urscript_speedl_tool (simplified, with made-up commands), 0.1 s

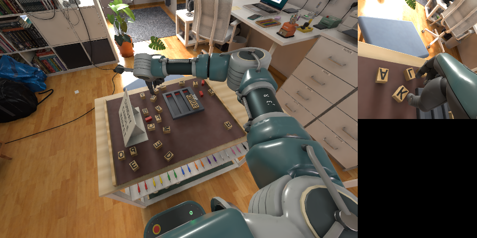R -125 478 527, 0 100 0, 8 0 100, 22, tips 15 21 124, 15 73 125, 6 43 74, -10 41 66, -22 40 59. Base. Camera 550, 0 81 58, 100 0 0

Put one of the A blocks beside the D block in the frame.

speedl(in_tool([0.193, 0.036, 0.027, 0.05, 0.01, -1.27]), a=5)
rq_move(196)
set_thumb([0.000, 0.000, 0.000])
set_index([0.000, 0.000, 0.000])
set_middle([0.000, 0.000, 0.000])
set_ring([0.000, 0.000, 0.000])
set_little([-0.002, -0.010, 0.007])
set_base([0.000, 0.000, 0.00])
